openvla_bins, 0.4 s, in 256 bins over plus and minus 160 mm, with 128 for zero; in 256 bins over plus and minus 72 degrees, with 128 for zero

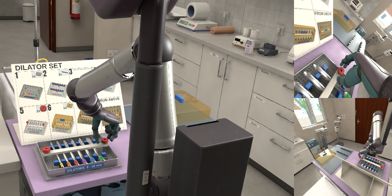R -152 143 1297, -8 93 36, 79 -16 60, 35, tips 15 22 124, 24 72 126, 6 72 126, -10 40 61, -22 40 55. Base. Camera 679, 8 -93 -36

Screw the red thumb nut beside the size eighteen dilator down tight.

129 125 129 134 61 101 93 128 128 128 128 128 128 128 128 128 128 129 130 128 128 130 128 128 128
